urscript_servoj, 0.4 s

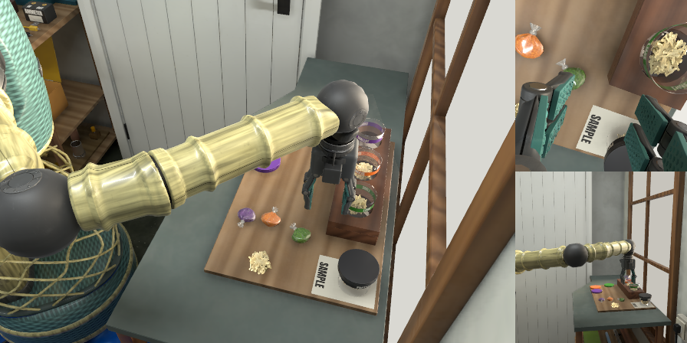R joints 135 76 45 88 100 88 -46, 679 -688 944, 2 0 -100, 82 -58 2, 61. Torso joints 533. Camera 302 -1176 1631, 29 64 -71, 91 -41 1
servoj([2.3628, 1.3268, 0.7808, 1.5422, 1.7402, 1.5439, -0.8108])
rq_move(116)
set_torso([0.533])

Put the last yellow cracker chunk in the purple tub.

servoj([2.4904, 1.5786, 0.7912, 1.7416, 1.5885, 1.6997, -0.9271])
